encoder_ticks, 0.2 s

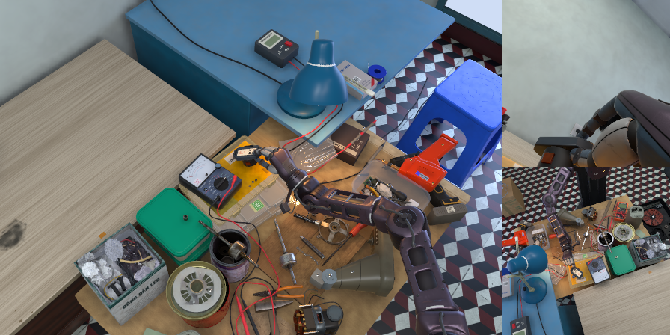R joints 74 54 -103 63 -69 -41 172, 700 -380 137, 91 4 -42, 42 -13 90, 1, tips 13 30 104, 15 49 105, 6 37 53, -9 36 47, -19 35 42. Torso joints 449. Camera 246 240 1244, 33 -44 -84, -76 -65 4
2884,2659,879,2760,1264,1578,4003,1,13,30,104,15,49,105,6,37,53,-9,36,47,-19,35,42,449

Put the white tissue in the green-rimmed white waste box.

2872,2659,894,2760,1256,1578,4002,0,15,47,97,17,31,97,6,37,54,-9,36,47,-18,35,42,449
